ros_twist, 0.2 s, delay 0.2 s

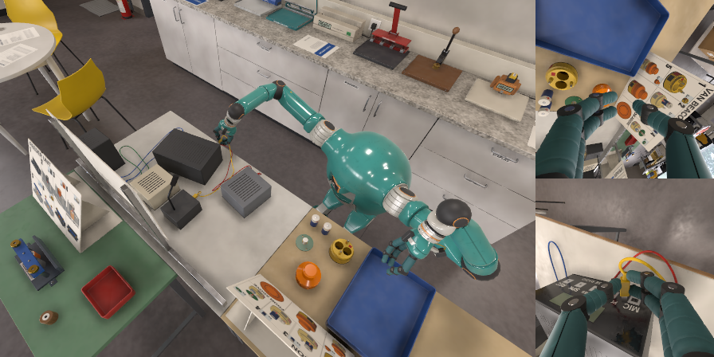R 493 -547 943, 26 -34 -90, -50 75 -43, 6, tips 0 -12 145, 12 10 146, -12 12 146. L 403 378 1159, 47 0 -88, 69 62 37, 20, tips 0 19 146, 12 -18 146, -12 -18 146. Base. Camera 864 373 1931, -35 -48 -81, -83 56 3

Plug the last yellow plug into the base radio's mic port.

right_twist: {linear: {x: 0.000, y: 0.000, z: 0.000}, angular: {x: 0.00, y: 0.00, z: 0.00}}
right_gripper: {position: 0.000}
right_thumb: {thumb_x: 0.000, thumb_y: 0.050, thumb_z: -0.028}
right_index: {index_x: 0.000, index_y: 0.060, index_z: 0.011}
right_middle: {middle_x: 0.000, middle_y: 0.063, middle_z: 0.013}
left_twist: {linear: {x: 0.000, y: 0.000, z: 0.000}, angular: {x: 0.00, y: 0.00, z: 0.00}}
left_gripper: {position: 0.021}
left_thumb: {thumb_x: 0.000, thumb_y: 0.000, thumb_z: 0.000}
left_index: {index_x: 0.000, index_y: 0.000, index_z: 0.000}
left_middle: {middle_x: 0.000, middle_y: 0.000, middle_z: 0.000}
cmd_vel: {linear: {x: 0.000, y: 0.000}, angular: {z: 0.00}}
